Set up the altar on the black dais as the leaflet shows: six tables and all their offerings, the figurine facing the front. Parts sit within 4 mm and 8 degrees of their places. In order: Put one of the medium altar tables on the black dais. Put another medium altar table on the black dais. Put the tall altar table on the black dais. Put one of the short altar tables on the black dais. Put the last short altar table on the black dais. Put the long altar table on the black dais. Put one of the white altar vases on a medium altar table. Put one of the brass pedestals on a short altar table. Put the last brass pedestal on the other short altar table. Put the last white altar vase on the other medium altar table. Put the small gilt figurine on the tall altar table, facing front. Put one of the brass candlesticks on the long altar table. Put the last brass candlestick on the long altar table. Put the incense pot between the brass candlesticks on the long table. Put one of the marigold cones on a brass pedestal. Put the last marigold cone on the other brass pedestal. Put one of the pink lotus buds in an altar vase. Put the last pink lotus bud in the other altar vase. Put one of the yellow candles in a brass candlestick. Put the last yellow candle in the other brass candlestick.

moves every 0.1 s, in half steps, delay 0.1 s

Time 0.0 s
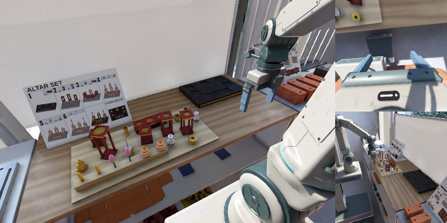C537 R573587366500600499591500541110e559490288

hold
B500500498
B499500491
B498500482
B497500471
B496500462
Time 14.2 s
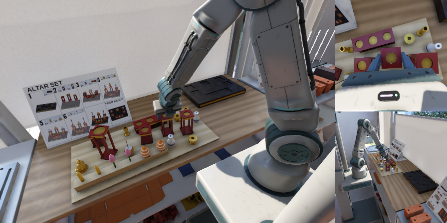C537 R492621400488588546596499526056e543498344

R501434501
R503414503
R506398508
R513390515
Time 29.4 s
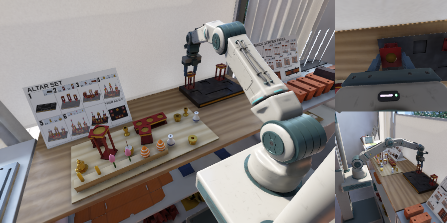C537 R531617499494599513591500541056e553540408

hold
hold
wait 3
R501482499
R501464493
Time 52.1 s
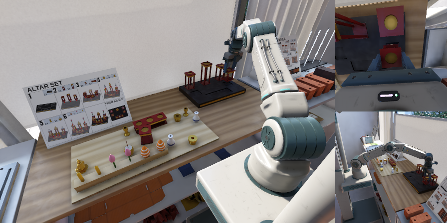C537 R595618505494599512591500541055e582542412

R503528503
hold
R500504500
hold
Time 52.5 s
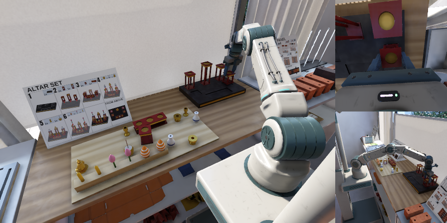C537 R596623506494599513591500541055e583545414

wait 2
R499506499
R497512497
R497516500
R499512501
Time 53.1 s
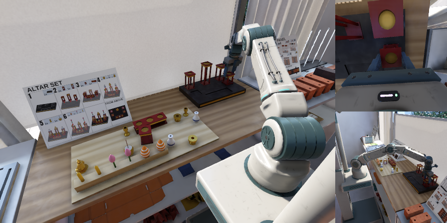C537 R596625506494599513591500541055e583545414

R500512500
R501510499
R500508500
R500502500499500501500
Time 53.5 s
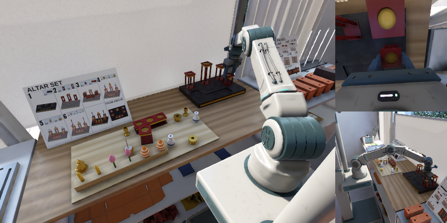C537 R596627506494599513591500541055e583546414

hold
R500500500
hold
R500500500500500500515
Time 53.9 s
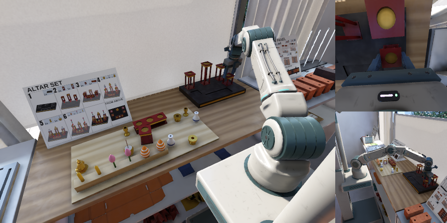C537 R596627506494599512591501541055e584547415

hold
R500500500
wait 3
R500482497
R501464493
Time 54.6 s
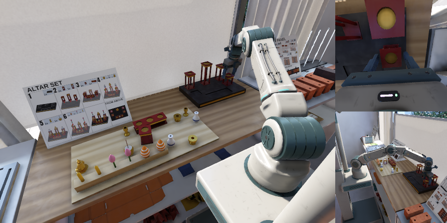C537 R596627506494599512591501541070e584547415

R493446485
R481444473
R454456452499502499500
R433474434499504499500
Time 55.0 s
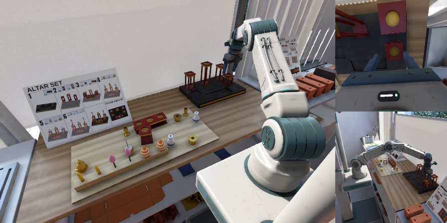C537 R593617502494599512591501541070e582540411

R416490423499504499500
R416496420496504499503
R416502420496506499500
R416502423496506499500
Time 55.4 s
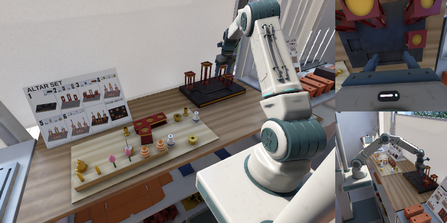C537 R577615487495599511592500538073e573524400

R414502422
R414502422497504500500e451460450
R416504420497506500500
R414504422496506499503
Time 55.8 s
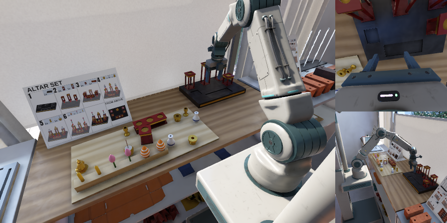C537 R560615471496599510594500535073e564514390

R414502422496504499500
R414502422496504499500
R416502420497504500500
R417504422497504500500
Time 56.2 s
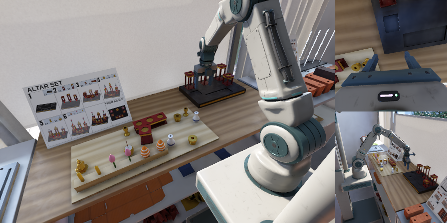C537 R543616455498600508595500532076e556508379

R414502422497504500500
R414502422496506499500
R414504422496506499500
R416504420496504499503
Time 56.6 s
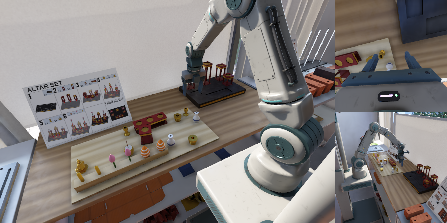C537 R526616439499600506596499528076e550505370

R414502422497504500500
R414502419497504500500
R414502422497506500500
R416504420496504499500
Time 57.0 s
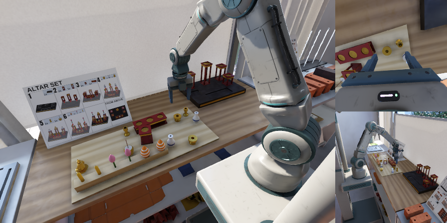C537 R508617424499600504597499525079e544503362

R416502420496504499500
R414502422496504501500
R414502422496506501500
R416504420497506500503
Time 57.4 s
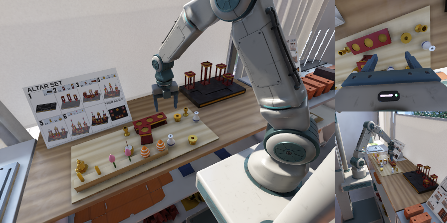C537 R491618408500600502598500522079e538503356

R416506420497504500500
R418508423497504500500
R429512436497504500500e459518474
R444518448
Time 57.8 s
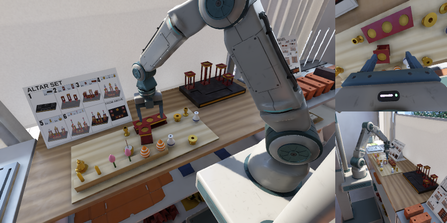C537 R474619392501600500598499518082e531506350

R467522471
R487522487499502501500
hold
R500504500
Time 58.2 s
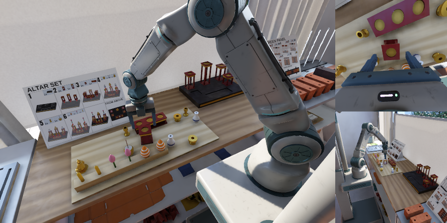C537 R468623387501600499599500517082e525509347

R501500501
hold
hold
hold
R500510500501498499495
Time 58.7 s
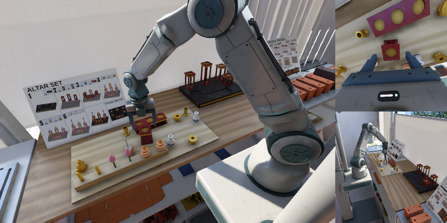C537 R468623387500600499599500517082e524509347

R500522500
R500532500
R501534501500498500495
R503528500
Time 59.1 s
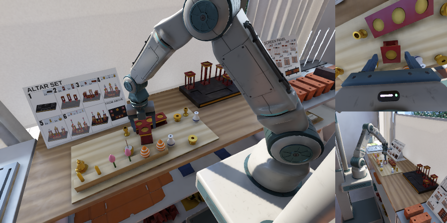C537 R468628387501600500598499518072e522511348

R501520499499500499495
hold
R500502500500500500496
hold
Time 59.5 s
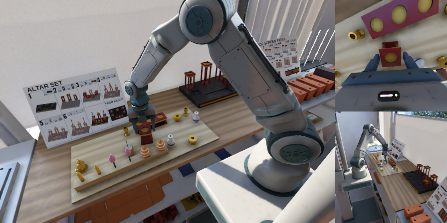C537 R468631387502600499598499518063e520512349

R500500500500500500495
hold
R500500500500500500495
hold
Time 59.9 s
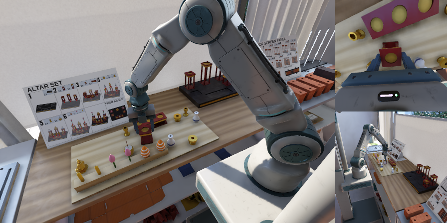C537 R468631387502600500598499518056e520512349

R500500500500500500495
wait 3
R501482501
R501464501
R509440508
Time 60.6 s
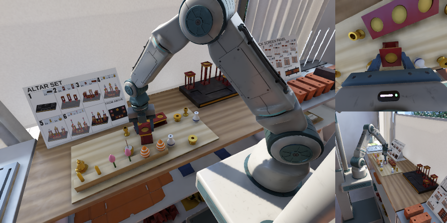C537 R468631387502600500598498518055e521512349

R519430521500498500500
R536436549500496500500
R555454573500494500500
R565472588500494500500
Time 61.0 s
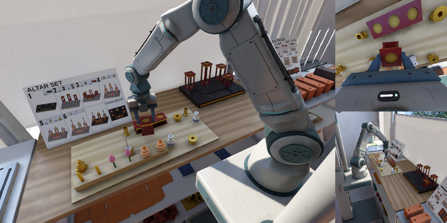C537 R472618391501600500598499520055e528507349

R570482591500494500500
R570490591500494500500
R570494591500492500500
R568496591500492500500
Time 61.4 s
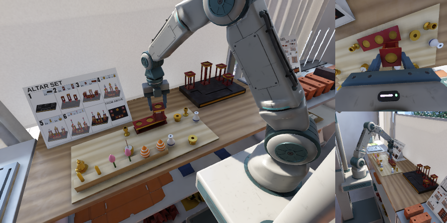C537 R486614409501600499597499524055e535505356

R568498591500494500500
R569500593500494500500
R570500591500494500500
R570498591500494500500
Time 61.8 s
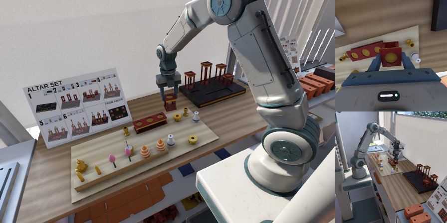C537 R499613428501600499596500529055e539507365

R569500590501494499500
R569498590501492499500
R569500590501492501500
R570500591501494501500
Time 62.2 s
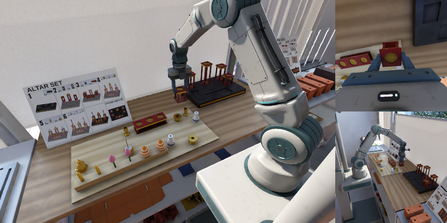C537 R513613446501600499594499533055e542511375

R570502591500494500500
R568502591500494500500
R568506591500494500500
R566512584500494500500
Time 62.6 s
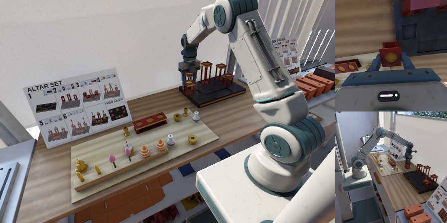C537 R527614464500600499593500538055e548517387

R557520573500494500500
R539528549
R520536528503498500500
R507534510
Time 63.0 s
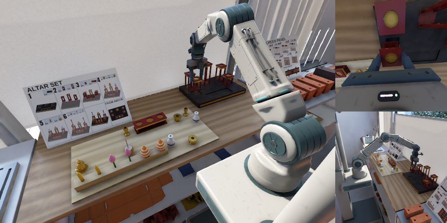C537 R539617479500600498591501541055e552527398

R503526503e492512506
R500514500
hold
hold
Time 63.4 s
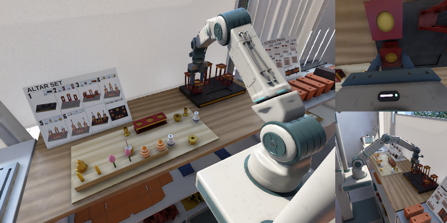C537 R540623480500600499591500542055e551530400

hold
hold
R500506500
R499512499
R499516499
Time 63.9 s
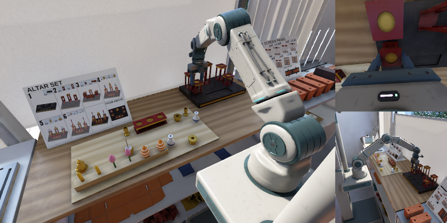C537 R540623480500600499591500542055e551530400

R500512500
R501512499
R501510499
hold
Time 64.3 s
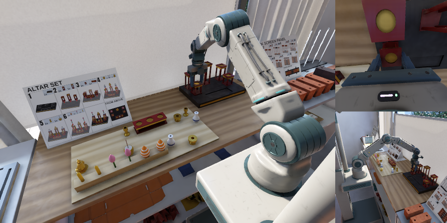C537 R540626480500600499591500542056e551531401

R500502500
hold
hold
R500500500500500500515
hold
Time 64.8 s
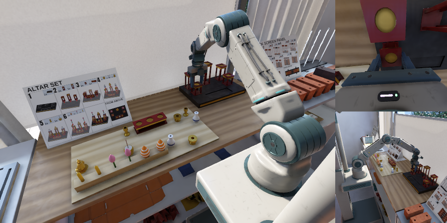C537 R540627480500600499591500542055e551531401

hold
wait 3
R500482500
R499462499
R491446492500494500500
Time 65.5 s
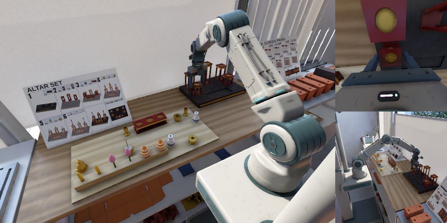C537 R540626480500600499591500542070e551531401

R480444480500486500500
R463460464500474500500
R447480448500466500503
R438500440499460499500
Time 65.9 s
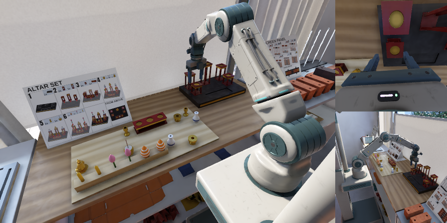C537 R536616476500600499587500550070e551525396

R438506440500460500500
R440508438500458500500
R440508438500458500500
R437510439500460500500
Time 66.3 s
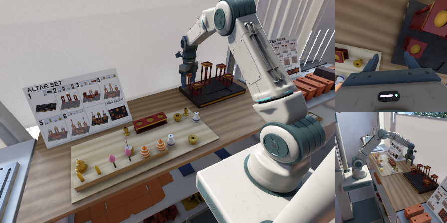C537 R524617464500600499570500572073e548519389

R437512439500460500503
R440510438500460500500
R440510438500458500500
R438510440500458500500
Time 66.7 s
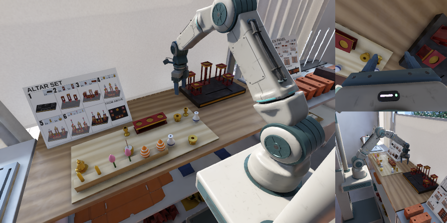C537 R511619452501600500546500589076e545516383

R437510439497460500500
R438510440497460500500
R440510438500460500503
R440510438500458500500
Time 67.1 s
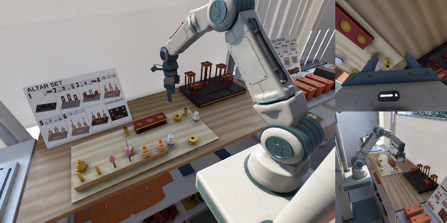C537 R499621440501600499519501598076e542514380

R437508439500460500500
R438510440500460500500
R440510438500460500500
R440512438500458500500
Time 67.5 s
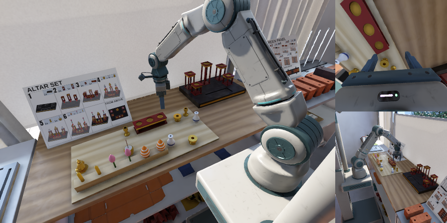C537 R486623427501600499490501600079e537514376

R440514441500460500503
R447520448500466500500e470510488
R457524458499472501500e472512492
R476526473499482501500
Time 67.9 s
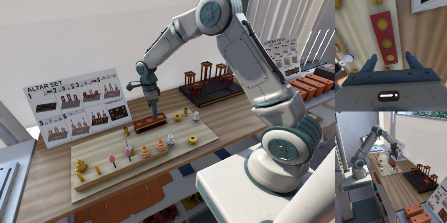C537 R474626415501600500463501593082e532516374

R489522489
R500514497
R500506500
hold
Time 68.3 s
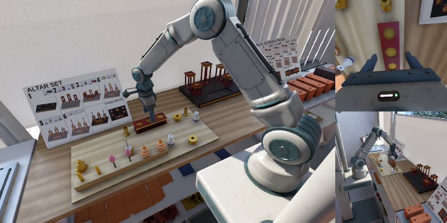C537 R471630412501600499456501590082e529518374

hold
hold
R500510500500500500495
R500520500
R500532500
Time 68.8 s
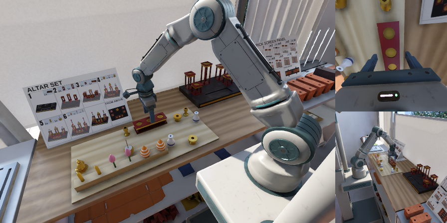C537 R471632412501600499456501590077e529518374

R500534500501500501495
R501528499
R501518499500500500495
R500508500
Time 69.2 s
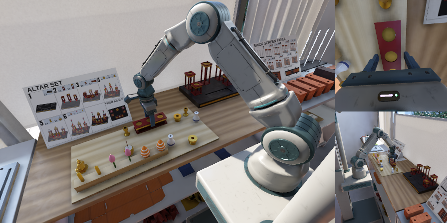C537 R471637412500600500456500590067e527521375

R500504500500500500496
hold
R500498500500500500495
hold
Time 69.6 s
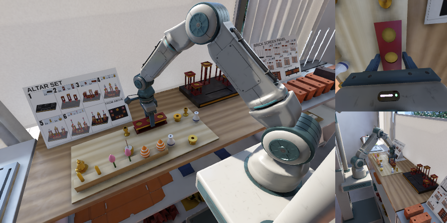C537 R471638412500600500456500590058e526521376

R500500500500500500495
hold
R500500500500500500495
hold
hold
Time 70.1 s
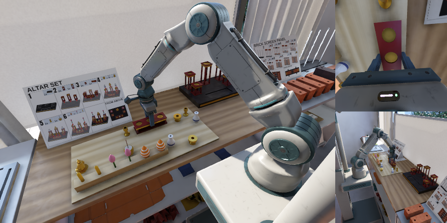C537 R471638412501600500456501590056e526521376

hold
R500482500
R503462500
R513438507
R528428517
R556436538
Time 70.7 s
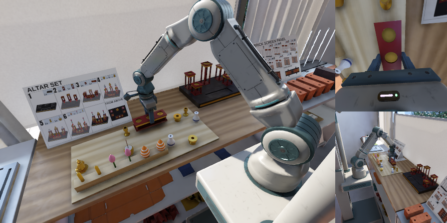C537 R472632412501600500456501590056e529518374

R581454551
R597474561
R600482561
R601490562501502499500
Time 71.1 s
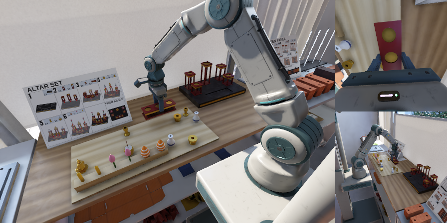C537 R486622421500600499456501590056e540511375

R601494562
R601498562
R601498562
R601498562
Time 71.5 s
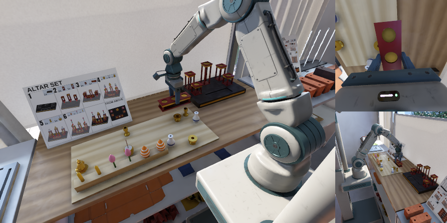C537 R509620435501600500457500590056e553509379

R598498562
R598498562500502500500
R601498562
R601498562
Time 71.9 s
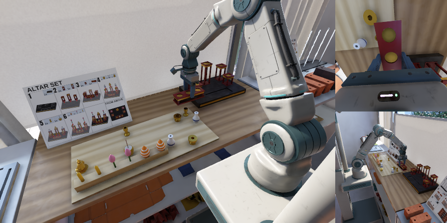C537 R526620446500600500457501590056e559510383

R601498562
R601498562
R601500562
R601502562500502500500
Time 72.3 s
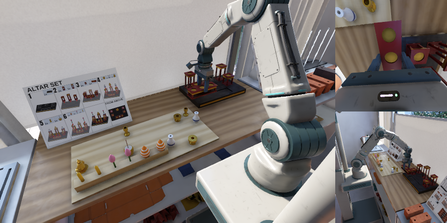C537 R547620459500600499458501591056e569513389

R600506561e534530534
R594510558e533532535
R584516551
R560528536
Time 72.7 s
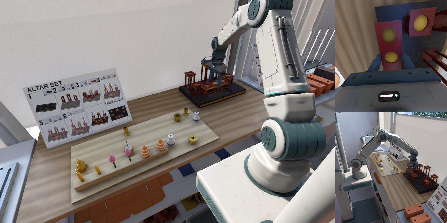C537 R567621471500600499458501591056e576518396

R536536521
R511534508
R503526503
R499514499
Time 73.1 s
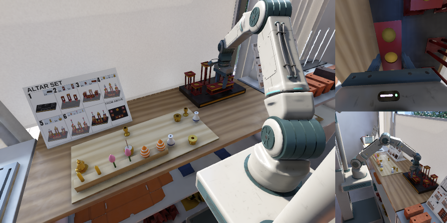C537 R576628476500600499458501591056e580524401

hold
hold
hold
R500500500
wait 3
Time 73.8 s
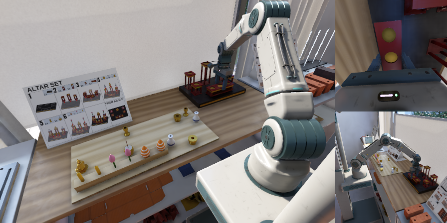C537 R575630476500600499458501591056e580525402

R499502499504500504500
R497506497506500508500
R497506497507500510500
R500506500504500507500
R500506500
